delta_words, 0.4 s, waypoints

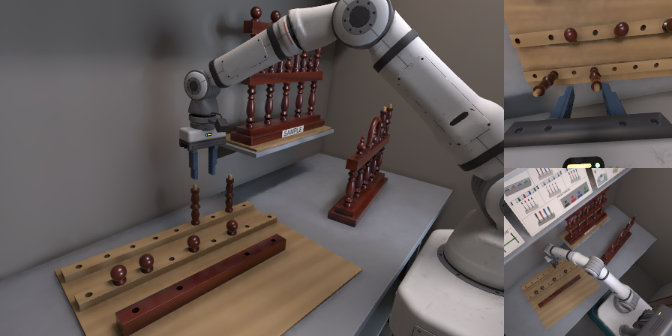R -111 312 772, 0 100 0, -74 0 -67, 44. Base. Camera 494, 2 36 93, 100 -6 0

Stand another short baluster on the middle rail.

R left 21 down 12 tipleft 1 B500500500
